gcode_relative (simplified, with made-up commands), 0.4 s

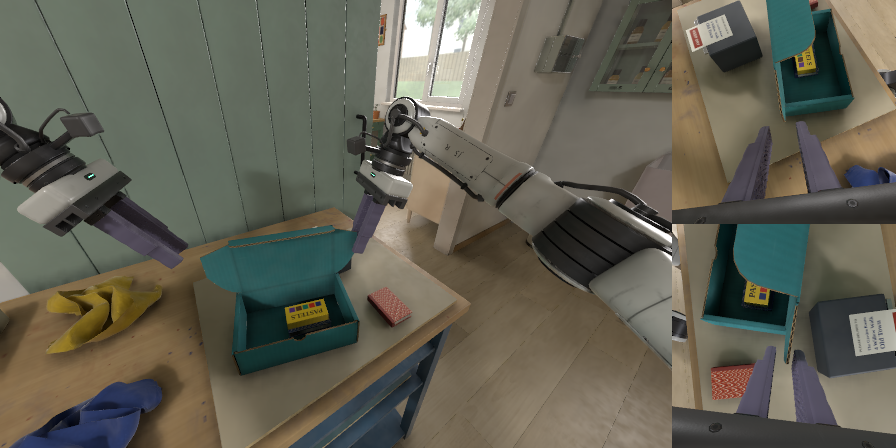R 583 -73 151, -8 32 -95, 97 24 0, 20. L 505 253 200, 13 -51 -85, -97 -24 -1, 30. Base. Camera 160 -5 451, 86 -5 -51, -6 -100 0

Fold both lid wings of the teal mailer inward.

T1 G91 G1 X1.6 Y1.3 Z0.2
T2 G91 G1 X1.8 Y-3.3 Z-4.9 A1.5 B0.4 C0.0 S24.0
